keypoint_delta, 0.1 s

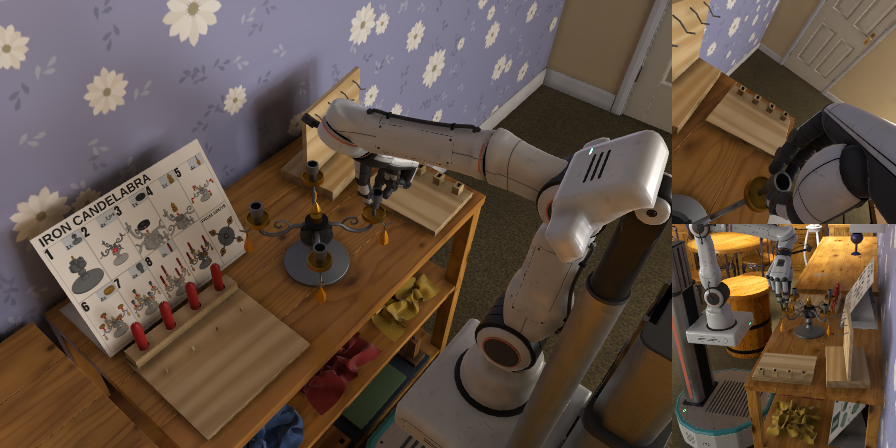R 100 928 991, -2 100 -1, 71 2 70, 20, tips 21 45 177, 34 84 179, 9 86 178, -15 60 80, -31 59 72. Base. Camera 1154, 1 72 69, 100 -1 0

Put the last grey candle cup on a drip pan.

R500502501512501510490501489t501510498i499493498m500497499r500500500l501500500
